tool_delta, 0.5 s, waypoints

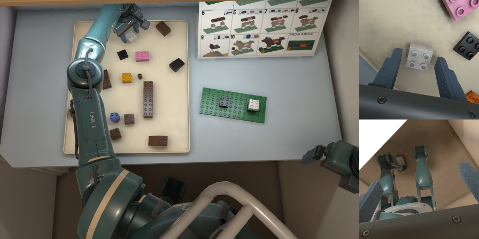R 318 652 69, 0 100 0, 89 0 -45, 110. L -180 995 598, 1 100 0, -71 1 -70, 48. Base. Camera 1028, 0 96 27, 100 0 0

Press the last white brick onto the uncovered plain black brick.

R500500500 L500500510500500500500
